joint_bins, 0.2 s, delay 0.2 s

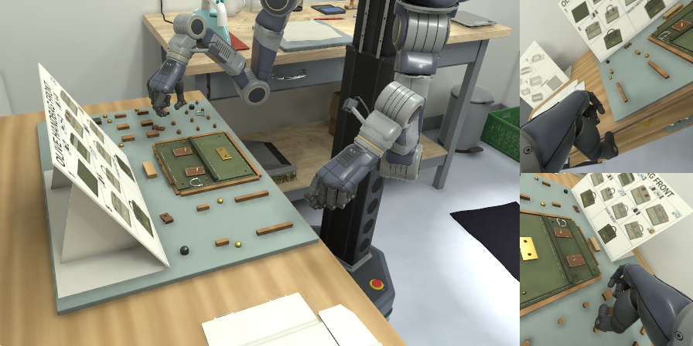R joints 61 19 -42 120 31 -98 -18, 422 -274 74, 0 0 -100, 97 25 0, 21, tips 16 22 106, 17 72 108, 7 43 74, -10 40 66, -22 39 60. L joints 42 16 -19 120 27 -102 -24, 421 274 77, 0 0 -100, -97 26 0, 23, tips 17 -21 106, 17 -73 108, 6 -44 74, -10 -40 66, -21 -39 60. Torso joints 553. Base. Camera 1055 698 640, -60 -59 -55, -72 69 4

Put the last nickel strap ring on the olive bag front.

130 127 129 128 129 128 126 57 128 128 128 128 128 128 128 128 128 128 128 128 128 128 128 127 127 127 130 127 127 129 60 128 128 128 128 128 128 128 128 128 128 128 128 128 128 128 128 121 111 129
